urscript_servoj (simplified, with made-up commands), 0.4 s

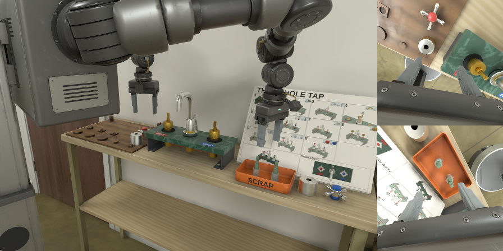R joints 105 32 -126 90 -62 13 59, 569 -305 125, 0 1 -100, -100 3 0, 72. L joints 110 21 -123 128 -59 0 47, 408 170 148, 0 -1 -100, 59 -81 1, 72. Torso joints 764. Base. Camera -148 -742 434, 62 72 -31, 76 -65 1
right: servoj([1.8261, 0.5628, -2.1963, 1.5681, -1.0762, 0.2202, 1.0248])
right: rq_move(87)
left: servoj([1.9268, 0.3721, -2.1383, 2.2363, -1.0281, 0.0053, 0.8260])
left: rq_move(87)
set_torso([0.764])
set_base([0.000, 0.000, 0.0000])

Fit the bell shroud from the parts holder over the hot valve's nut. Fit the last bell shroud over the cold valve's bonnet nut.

right: servoj([1.7202, 0.6856, -2.1730, 1.3193, -1.0970, 0.2347, 0.3884])
left: servoj([1.8351, 0.4540, -2.2047, 2.3026, -1.0220, -0.1524, 1.3567])
set_base([0.000, 0.000, -0.0002])
